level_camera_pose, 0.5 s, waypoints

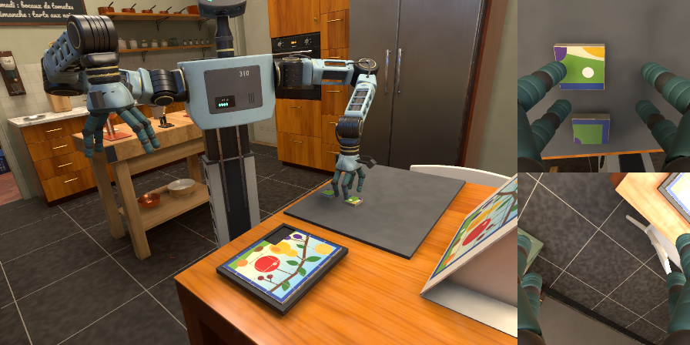R -307 160 626, 0 100 1, 100 0 -7, 112, tips 19 -66 131, 19 66 131, -19 66 131, -19 -66 131. L 266 459 943, -2 100 -2, -75 -3 -66, 58, tips 19 37 131, 19 -38 131, -19 -38 131, -19 37 131. Base. Camera 526, -3 36 93, 100 9 0
R423540407500600501600500493112t500500500i500500500m500500500r500500500 L566615486498600498425497434058t500500500i500500500m500500500r500500500 B500500500

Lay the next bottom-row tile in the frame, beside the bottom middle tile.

R423540406500600501600500493112 L572616489500600500425500434059t500499500
